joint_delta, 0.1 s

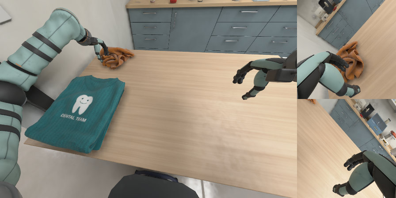R joints 133 93 -93 136 -123 87 -132, 476 -214 171, 0 0 -100, 100 1 0, 49, tips 12 9 104, 18 70 105, 3 70 105. L joints 79 69 -37 81 94 -89 51, 686 340 115, -1 -1 -100, -100 3 1, 49, tips 13 -9 104, 17 -70 105, 3 -70 105. Torso joints 116. Base. Head 9 36. Camera 238 15 404, 57 13 -81, 16 -99 -5

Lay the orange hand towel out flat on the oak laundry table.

R500500500500500500500499t500500500i500500500m500500500 L496466495446458536468499t500500500i500500500m500500500
